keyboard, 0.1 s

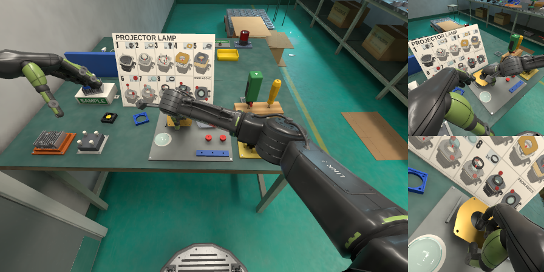R -97 521 486, -1 100 0, 6 1 100, 15, tips 18 25 107, 17 67 108, 6 44 67, -10 40 60, -21 40 54. L -295 267 336, 54 82 -21, -35 -1 -94, 96, tips 15 12 123, 21 -106 124, 4 -106 125, -13 -107 122, -28 -104 102. Base. Head -1 51. Camera 554, 0 78 63, 100 0 0

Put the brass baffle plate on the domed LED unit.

R> d19 r9 s9 x14
